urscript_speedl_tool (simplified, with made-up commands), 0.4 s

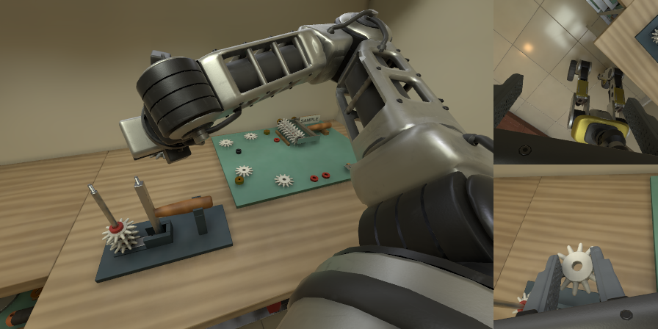R -161 193 322, -47 62 63, 81 0 59, 32. L -396 -30 -27, 0 100 0, 70 0 72, 110. Base. Head -46 37. Camera 1271, 0 60 80, 100 0 0

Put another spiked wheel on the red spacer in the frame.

right: speedl(in_tool([-0.026, -0.236, -0.083, -0.10, 0.00, 0.07]), a=5)
right: rq_move(195)
left: speedl(in_tool([0.000, 0.000, 0.000, 0.00, 0.00, 0.00]), a=5)
left: rq_move(0)
set_base([0.000, 0.000, 0.000])
set_head([0.00, 0.00])
